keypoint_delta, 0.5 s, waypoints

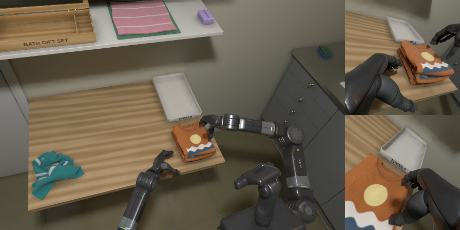R 277 1137 837, -10 99 -3, -35 0 94, 84, tips 15 -3 124, 21 96 126, 4 96 126, -13 97 122, -27 94 107. L 117 1167 662, 78 57 26, 31 1 -95, 95, tips 15 8 124, 21 -102 125, 4 -103 125, -13 -103 122, -28 -100 104. Base. Camera 1244, 7 77 63, 100 -9 0

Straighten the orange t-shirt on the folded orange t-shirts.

R499505500504500495501501504t500500500i500500500m500500500r500499500l500503499 L530455508461544517468530491t500495500i500507501m500508500r500506500l500503501 B500500500
